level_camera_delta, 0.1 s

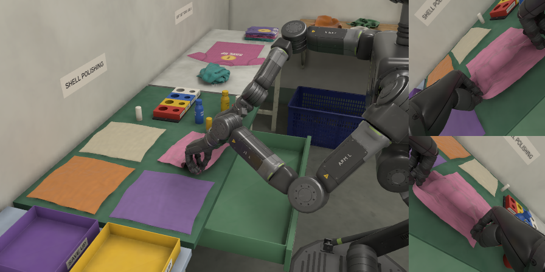R 61 745 1267, -1 100 1, -96 -2 29, 0, tips 14 42 124, 21 46 124, 7 48 124, -12 47 122, -28 49 110. L -22 747 1091, -1 100 1, 85 2 -53, 0, tips 15 -40 124, 22 -51 126, 3 -48 124, -13 -47 122, -28 -49 109. Base. Camera 1553, -1 50 87, 100 1 0

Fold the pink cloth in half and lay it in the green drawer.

R501490500t507538477i497480489m497491494r500501500l500500500 L500488500500500500500t506459476i496525487m502510495r500500500l500499500 B500500500
